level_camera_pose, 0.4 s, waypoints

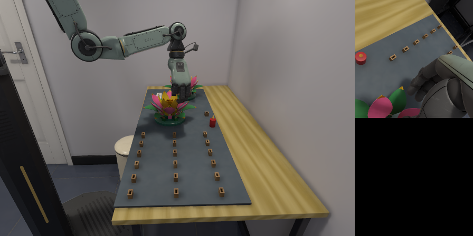R 10 337 854, -16 93 34, 26 37 -89, 39, tips 19 27 149, 31 85 150, 9 85 150, -13 49 80. Base. Camera 509, 0 47 88, 100 0 0
R503584463484593534526537411039t500500500i500500500m500500500r500500500 B500500500

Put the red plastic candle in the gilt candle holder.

R517587463483597515565523428039i500499500
